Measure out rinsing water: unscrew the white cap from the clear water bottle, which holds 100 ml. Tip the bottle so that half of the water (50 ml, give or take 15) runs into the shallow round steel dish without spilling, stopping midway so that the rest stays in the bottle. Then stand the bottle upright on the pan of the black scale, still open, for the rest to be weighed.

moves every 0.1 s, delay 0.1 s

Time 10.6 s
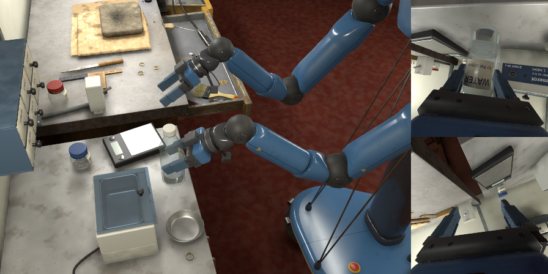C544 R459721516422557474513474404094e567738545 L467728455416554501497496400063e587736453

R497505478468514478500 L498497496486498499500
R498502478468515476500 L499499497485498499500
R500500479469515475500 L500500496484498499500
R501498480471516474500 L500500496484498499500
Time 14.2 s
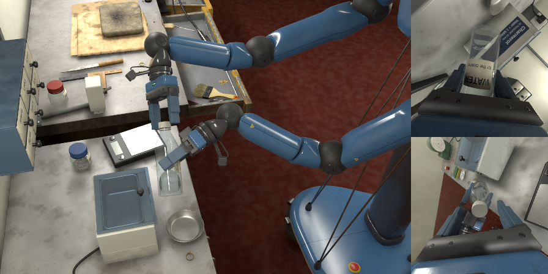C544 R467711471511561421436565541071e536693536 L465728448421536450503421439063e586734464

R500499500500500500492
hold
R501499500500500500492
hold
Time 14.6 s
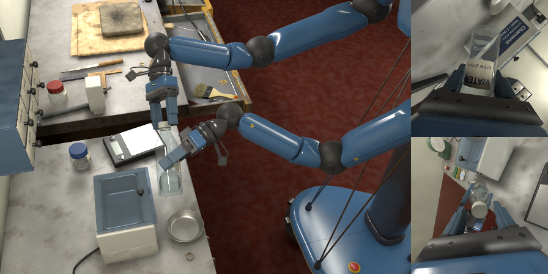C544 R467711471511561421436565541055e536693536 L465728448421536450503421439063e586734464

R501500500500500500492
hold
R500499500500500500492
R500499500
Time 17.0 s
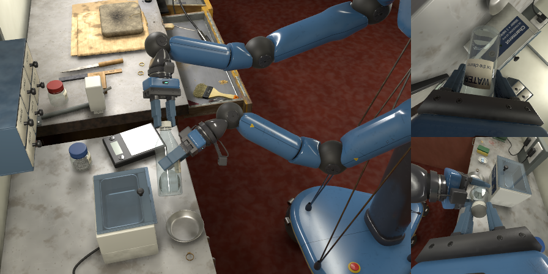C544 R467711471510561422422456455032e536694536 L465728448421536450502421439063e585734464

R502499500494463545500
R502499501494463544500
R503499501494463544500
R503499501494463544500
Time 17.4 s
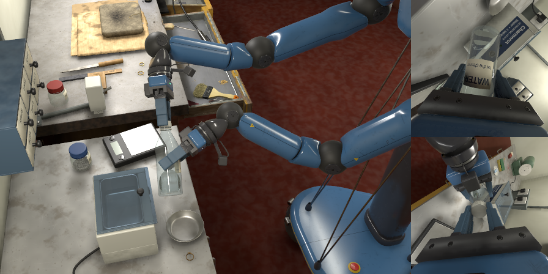C544 R467711471510561422498421438032e536694536 L465728448422536450502420440063e585734464

R503499501494463545500
R502499501494463545500
R502500501495463544500
R502499501495464544500
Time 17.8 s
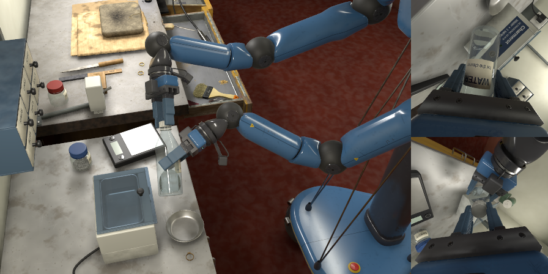C544 R467711471510561421576444466032e536694536 L465728448422536450501420440063e585734464

R503500501495464544500
R503500501495463545500
R502500501495463545500
R502500502495463545500
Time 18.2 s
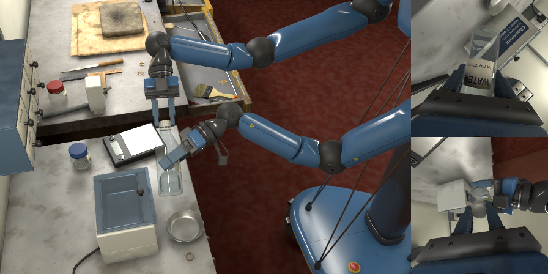C544 R467710471510561421598508518032e536694536 L465728448422537450501420440063e585734464

R502500502495464544500
R501500502495464545500
R501499503495465544500
R500497504496471537500
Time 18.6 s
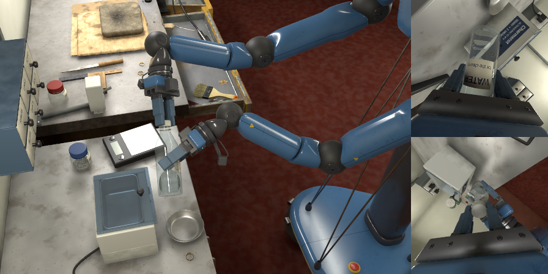C544 R467710471511561421549566557032e536694537 L465728448422536450502420440063e585734464

R500497504497478528500
R500498503498488515500
R500499501499496505500 L501499500500500501500
hold
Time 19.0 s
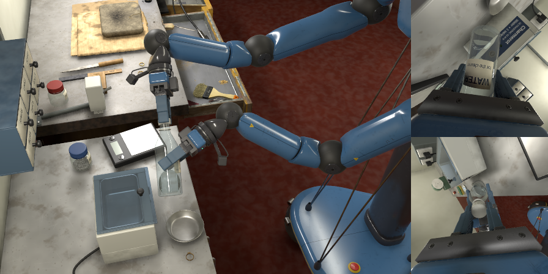C544 R467710473511561421508578562032e536693537 L465728448422536450502421439063e585734464

hold
R501498503
R500495506
R499491511
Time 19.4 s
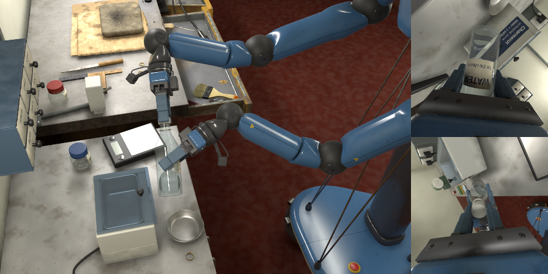C544 R467709473511561421508578562032e536693537 L465728448421536450502421439063e585734464

R499488516501501499500 L501499501500499500500
R499492518503505495500
R499498518506509490500
R499504517510514485500
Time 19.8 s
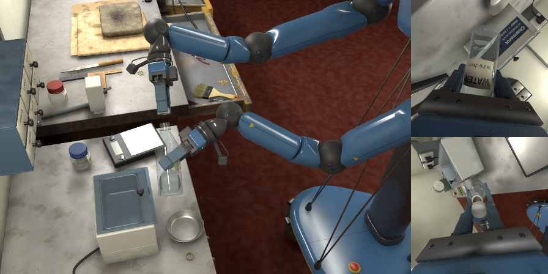C544 R466706480510563423515576564032e535692540 L465728448422536449503421439063e585734464

R499507515513518481500
R500510513514520480500
R500512513514522481500
R500513513514523482500
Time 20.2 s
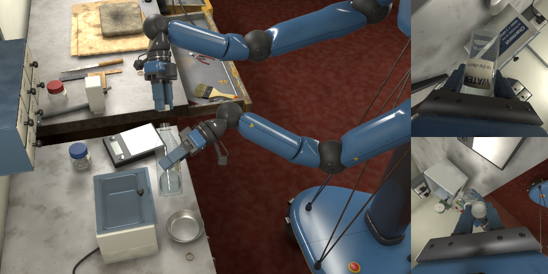C544 R465709487509574434552553567032e534691541 L465728448422536449503421439063e585734464

R500513512514524483500
R500513511514525484500
R500514511513526485500
R501514512513527486500
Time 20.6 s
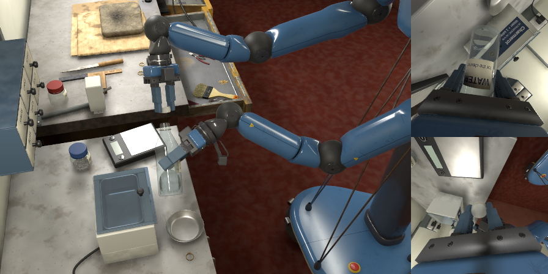C544 R465715492507585447584523549032e535691539 L465728448422536449503421439063e585734464

R501514512513527487500 L500499500
R500513511513527488500
R500513510513528489500
R500513510513529491500
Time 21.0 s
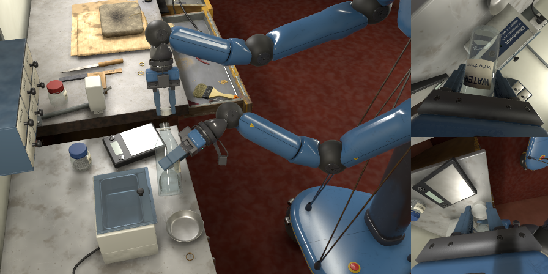C544 R465721497506592461599501517032e536692537 L465728448422536449503421439063e585734464

R500514511513529493500
R500514511512529494500
R500514510512530494500
R500514509512530496500
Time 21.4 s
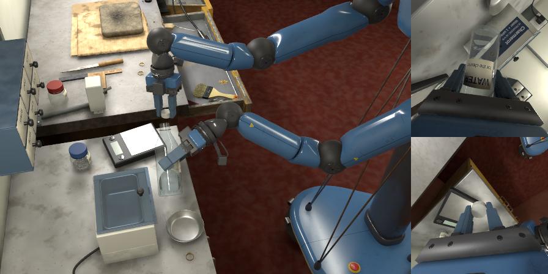C544 R465728502503598479594490466032e537694535 L465728448422536449503421439063e585734464

R500514509512530498500
R500514509512530499500
R500514508511528499500
R501523507506517500500
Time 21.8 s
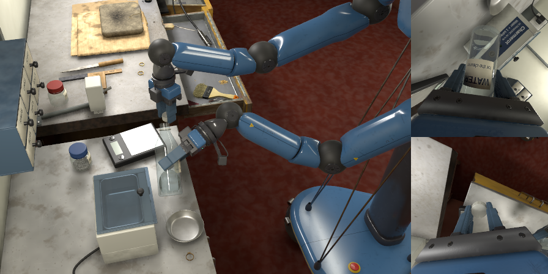C544 R464735506501600497568497427032e538695532 L465728448422536449503421439063e585734464

R500531506
R500530504500501500500
R500523502
R501516500
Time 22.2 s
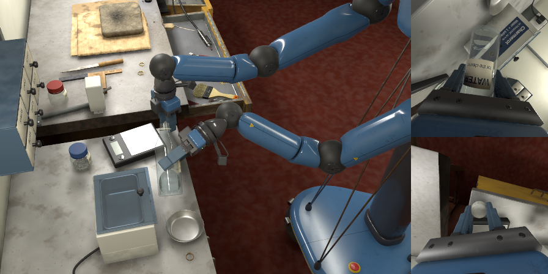C544 R464747508500600500560500420032e540699532 L465728448422536449503421439063e585734464

R501509500
hold
hold
hold
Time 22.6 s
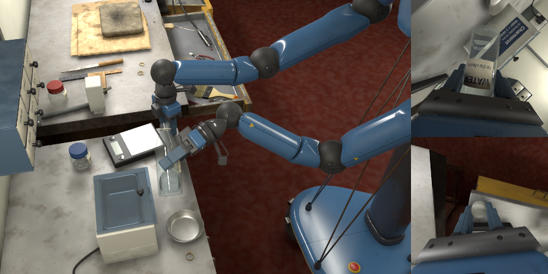C544 R465750508500600500561500420032e540701532 L465728448422536449503421439063e585734464

R500500500500500500516
hold
hold
hold
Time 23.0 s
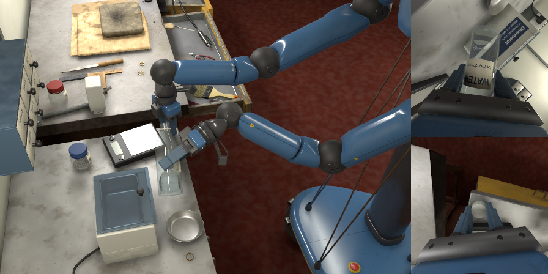C544 R465750508500600500561500420032e540701532 L465728448422536449503421439063e585734464

hold
hold
hold
hold
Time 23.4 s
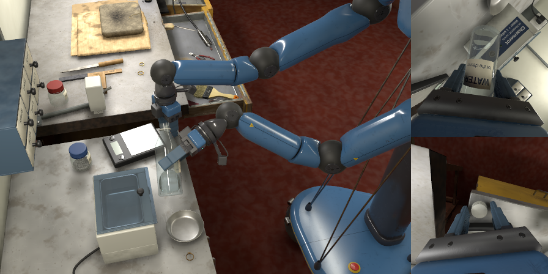C544 R464751508500600500561500420048e540701532 L465728448422536449503421439063e585734464

R500493500 L504499495498498500500
R500485500500500501500 L507499489495495499500
R499477499499500505500 L513499479492491497500
R498475499498500510500 L519498470490488496500
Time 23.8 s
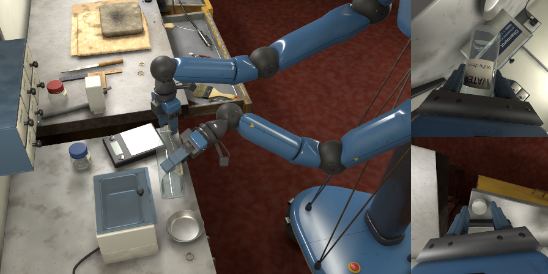C544 R464746508499600500561501420048e540700532 L467728445425535444505418443063e586734464

R498477501496501515500 L524499463489486496500
R499480502495501519500 L526499459488484495500
R500483505495501520500 L527500457487484495500
R502485508495502520500 L528502455487485495500
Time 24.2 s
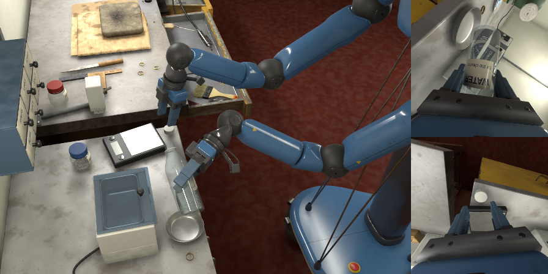C544 R463736508474596494558510419048e546712534 L478727428442528423509409460063e587736462

R504487511494502521500 L529503455488486495500
R505489512494501521500 L529503456489486496500
R506491513494501520500 L528504456490487496500
R506492513494501520500 L526504458491488496500
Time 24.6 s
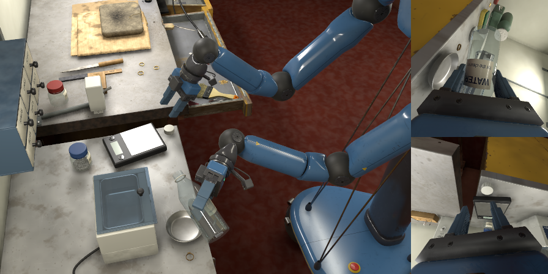C544 R465731513446583486552520417048e557728539 L491729408462517409509403478063e590739457

R506492511495501518500 L524504463491490497500
R505493510496501516500 L521503468493491498500
R504495507497500511500 L516503474495493498500
R503497504498500507500 L512502480496495498500
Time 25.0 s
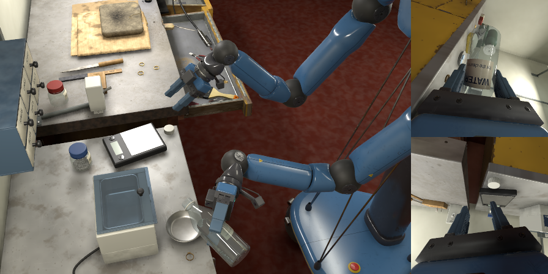C544 R467728517428567482545525415048e569740544 L500731394475508404507401490063e593741452

L509501488497497499500
R500500501 L505501493498498499500
L502500497
L501499499
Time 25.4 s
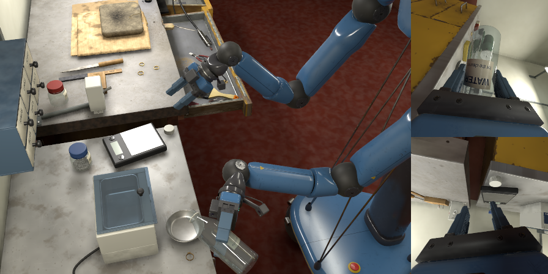C544 R468727519424562480544527414048e572742545 L504732388481504402505400495063e594742450

hold
hold
hold
hold
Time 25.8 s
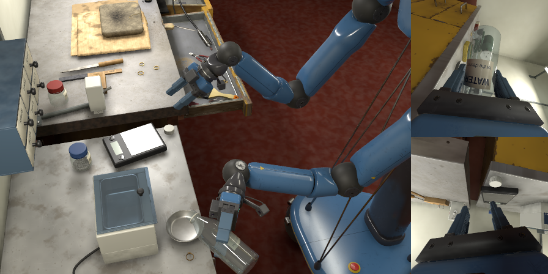C544 R468727519424562480544527414048e572742545 L504732388481504402505400495063e595742450

L500501500498500499500
L500502500497500497500
L501502500496500495500
L501502501495500494500
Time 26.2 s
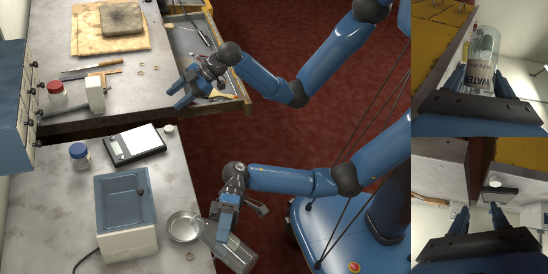C544 R468727519424562480544527414048e572742545 L504733388481502402502400498063e595742450

L500501501494500495500
L500500500495500495500
L500500500496500496500
L500500500497500497500
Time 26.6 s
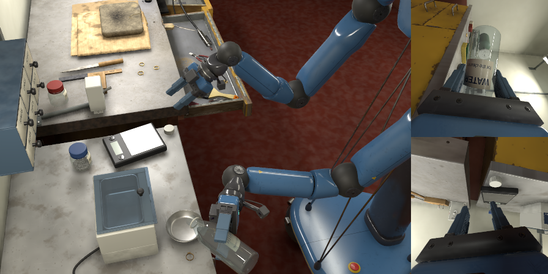C544 R468727519424562480544527414048e572742545 L504733388481496402493400506063e595742450

L500500501498500498500
L500499501498500498500
hold
hold
